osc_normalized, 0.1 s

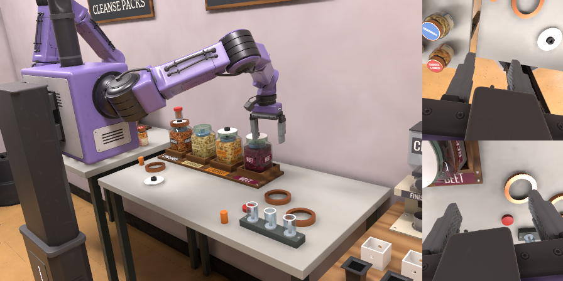R 570 -286 183, 1 0 -100, 12 -99 0, 94. L 380 330 262, 0 0 -100, 0 -100 0, 46. Base. Camera -442 -1056 593, 66 69 -30, 70 -71 -9

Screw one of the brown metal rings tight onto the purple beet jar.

[-0.067, -0.103, -0.070, 0.000, 0.000, 0.000, -0.99, 0.000, 0.000, 0.000, 0.000, 0.000, 0.000, 0.02, 0.000, 0.000, 0.000]
